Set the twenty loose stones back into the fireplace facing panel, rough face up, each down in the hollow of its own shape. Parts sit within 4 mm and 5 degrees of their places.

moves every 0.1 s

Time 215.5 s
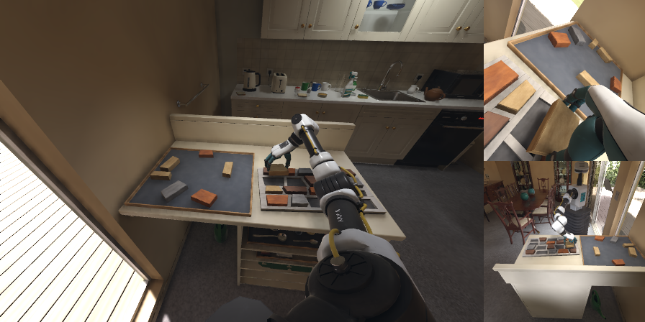C538 R546624400500600499401500490074t514502625i524593625m506590625r490543556l478542551e565585329 E462536

R498497498 B468483477
B475486482
B483491488
B492496495
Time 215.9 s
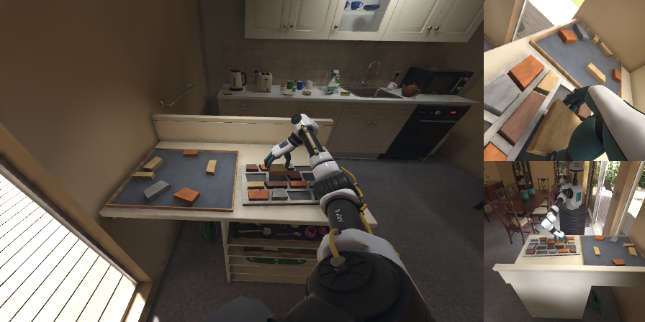C538 R545624400499600500401499490074t514502625i524593625m506590625r490543556l478542551e566585328 E462536

hold
hold
hold
hold
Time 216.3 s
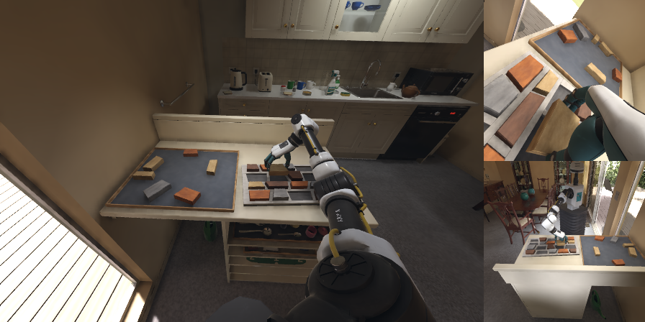C538 R546624400500600499401500490074t514502625i524593625m506590625r490543556l478542551e569585327 E462536

hold
hold
hold
hold
